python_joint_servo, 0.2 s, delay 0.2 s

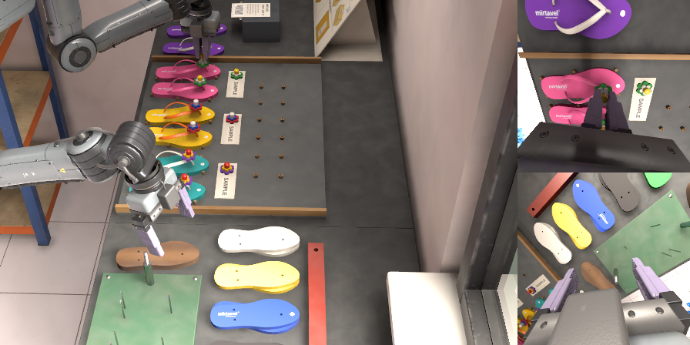R joints 18 -6 -16 97 0 -101 17, 545 -89 1005, 24 8 -97, 1 -100 -8, 94. L joints -4 -5 65 108 7 -102 -144, 174 574 885, 0 0 -100, 95 31 0, 11. Torso joints 548. Base. Camera 1195 -847 2080, -37 62 -69, 87 50 -1
right.servo_j([0.310, -0.097, -0.285, 1.691, 0.006, -1.766, 0.296])
right.gripper.move(0.094)
left.servo_j([-0.068, -0.086, 1.132, 1.880, 0.124, -1.778, -2.513])
left.gripper.move(0.011)
torso.move(0.548)
base.move(0.000, 0.000, 0.000)

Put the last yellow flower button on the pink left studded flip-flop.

left.servo_j([-0.067, -0.093, 1.133, 1.858, 0.121, -1.750, -2.513])
left.gripper.move(0.000)
